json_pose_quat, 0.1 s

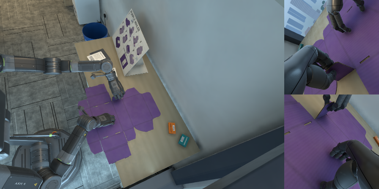R 498 -28 797, 0 1 -100, 94 34 0, 68, tips 15 6 124, 21 88 125, 4 91 125, -12 91 122, -27 90 109. L 615 122 837, 21 -3 -98, -9 99 -5, 0, tips 16 -46 120, 21 -58 124, 4 -59 124, -13 -58 122, -27 -59 109. Base. Camera 460 -434 1862, 27 44 -86, 94 -30 14
{"right": {"position": [0.498, -0.028, 0.797], "rotation": [0.003, -0.573, -0.820, -0.003], "gripper": 0.068, "thumb": [0.015, 0.006, 0.124], "index": [0.021, 0.088, 0.125], "middle": [0.004, 0.091, 0.125], "ring": [-0.012, 0.091, 0.122], "little": [-0.027, 0.090, 0.109]}, "left": {"position": [0.615, 0.122, 0.837], "rotation": [0.106, -0.048, 0.993, -0.021], "gripper": 0.000, "thumb": [0.016, -0.046, 0.120], "index": [0.021, -0.058, 0.124], "middle": [0.004, -0.059, 0.124], "ring": [-0.013, -0.058, 0.122], "little": [-0.027, -0.059, 0.109]}, "base": [0.000, 0.000, 0.000]}

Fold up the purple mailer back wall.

{"right": {"position": [0.493, -0.031, 0.780], "rotation": [0.011, -0.574, -0.818, 0.013], "gripper": 0.070, "thumb": [0.015, 0.004, 0.124], "index": [0.021, 0.090, 0.125], "middle": [0.004, 0.090, 0.126], "little": [-0.027, 0.092, 0.108]}, "left": {"position": [0.614, 0.122, 0.835], "gripper": 0.001, "thumb": [0.020, -0.066, 0.110], "index": [0.020, -0.044, 0.119], "middle": [0.005, -0.052, 0.122], "ring": [-0.012, -0.055, 0.120], "little": [-0.027, -0.057, 0.109]}}
